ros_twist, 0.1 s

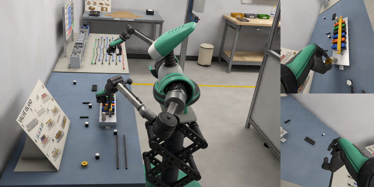R 379 -418 224, 0 2 -100, 100 0 0, 16, tips 17 25 106, 17 68 108, 7 44 74, -10 40 66, -21 39 59. L 427 178 132, 0 1 -100, -52 85 0, 11, tips 15 -30 124, 16 -66 125, 7 -45 63, -10 -43 56, -22 -42 51. Base. Camera 421 1564 897, -11 -89 -44, -99 9 7

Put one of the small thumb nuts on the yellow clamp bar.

right_twist: {linear: {x: 0.000, y: 0.000, z: 0.000}, angular: {x: 0.00, y: 0.00, z: 0.00}}
right_gripper: {position: 0.016}
right_thumb: {thumb_x: 0.000, thumb_y: 0.000, thumb_z: 0.000}
right_index: {index_x: 0.000, index_y: 0.000, index_z: 0.000}
right_middle: {middle_x: 0.000, middle_y: 0.000, middle_z: 0.000}
right_ring: {ring_x: 0.000, ring_y: 0.000, ring_z: 0.000}
right_little: {little_x: 0.000, little_y: 0.000, little_z: 0.000}
left_twist: {linear: {x: -0.066, y: -0.152, z: 0.020}, angular: {x: -0.01, y: 0.03, z: -0.47}}
left_gripper: {position: 0.000}
left_thumb: {thumb_x: 0.000, thumb_y: 0.000, thumb_z: 0.000}
left_index: {index_x: 0.000, index_y: 0.000, index_z: 0.000}
left_middle: {middle_x: 0.000, middle_y: 0.000, middle_z: 0.000}
left_ring: {ring_x: 0.000, ring_y: 0.000, ring_z: 0.000}
left_little: {little_x: 0.000, little_y: 0.000, little_z: 0.000}
cmd_vel: {linear: {x: 0.000, y: 0.000}, angular: {z: 0.00}}
